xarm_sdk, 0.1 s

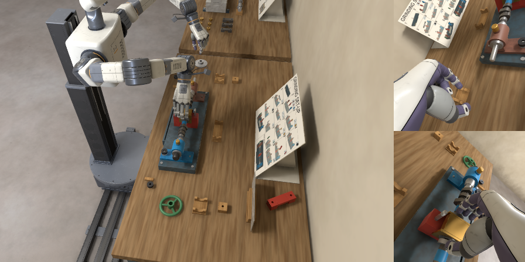R 494 -210 127, 1 0 -100, 1 -100 0, 58, tips 15 11 124, 21 83 126, 4 86 125, -12 83 122, -28 90 109. L 490 201 192, 0 0 -100, -71 71 0, 17, tips 15 -24 124, 15 -70 126, 7 -43 74, -10 -40 66, -21 -39 59. Base. Camera 690 -1253 1145, -10 67 -74, 99 14 0
right.set_servo_cartesian([493.5, -209.6, 126.6, -179.9, -0.7, 0.5])
right.set_gripper_position(513)
right.move_thumb(15.0, 11.3, 124.3)
right.move_index(20.7, 82.8, 125.7)
right.move_middle(3.9, 85.7, 125.1)
right.move_ring(-12.1, 83.2, 122.1)
right.move_little(-27.8, 90.1, 108.9)
left.set_servo_cartesian([490.2, 201.2, 192.0, 179.9, 0.0, -135.0])
left.set_gripper_position(154)
left.move_thumb(14.9, -24.1, 124.4)
left.move_index(15.4, -69.6, 125.7)
left.move_middle(6.6, -43.4, 74.5)
left.move_ring(-10.1, -40.4, 65.9)
left.move_little(-21.2, -39.3, 59.5)
base.move(0.0, 0.0, 0.0)

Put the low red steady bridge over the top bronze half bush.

right.set_servo_cartesian([493.5, -209.5, 133.6, -179.9, -0.7, 0.5])
right.set_gripper_position(500)
right.move_thumb(15.1, 11.4, 124.3)
right.move_index(20.7, 83.3, 125.2)
right.move_middle(3.9, 82.7, 125.1)
right.move_ring(-12.1, 83.4, 122.1)
right.move_little(-28.5, 88.1, 108.5)
left.set_servo_cartesian([490.1, 201.0, 192.2, 179.9, 0.0, -135.0])
left.set_gripper_position(152)
left.move_thumb(14.8, -24.2, 124.4)
left.move_index(15.2, -69.8, 125.7)
left.move_middle(6.6, -43.5, 74.0)
left.move_ring(-10.2, -40.2, 65.2)
left.move_little(-20.9, -39.4, 59.5)
base.move(0.0, -0.2, 0.0)
